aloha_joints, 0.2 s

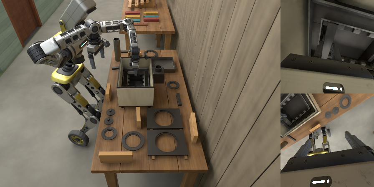R joints 153 49 -119 108 -47 100 -128, 337 -222 420, 0 0 -100, 0 -100 0, 110. L joints 94 28 -106 94 -88 81 -97, 453 116 120, -2 8 -100, 29 -95 -8, 26. Torso joints 308. Base. Camera 859 -1085 1065, -22 70 -68, 96 29 -1
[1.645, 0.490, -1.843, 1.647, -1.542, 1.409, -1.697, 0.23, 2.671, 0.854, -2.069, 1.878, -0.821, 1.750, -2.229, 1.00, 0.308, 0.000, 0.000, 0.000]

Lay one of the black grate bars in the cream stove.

[1.636, 0.502, -1.834, 1.650, -1.544, 1.388, -1.705, 0.00, 2.671, 0.854, -2.068, 1.879, -0.821, 1.750, -2.229, 1.00, 0.308, 0.000, 0.000, 0.000]
